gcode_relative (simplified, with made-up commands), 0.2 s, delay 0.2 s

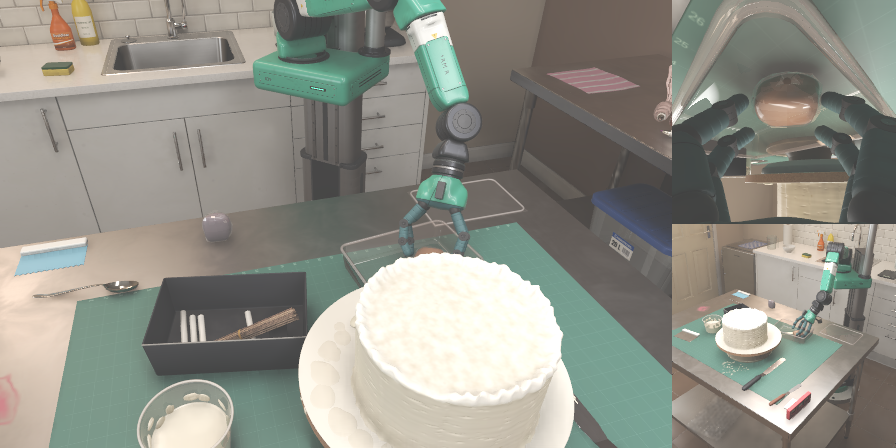R 474 532 40, 58 8 -81, -13 99 0, 65, tips 18 -40 147, 18 42 147, -18 39 147, -18 -39 146. Camera 1219 745 638, -72 -40 -57, -49 87 0

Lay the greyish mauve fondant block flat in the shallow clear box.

G91 G1 X-0.6 Y-0.9 Z23.7 A0.0 B0.0 C0.0 S64.6
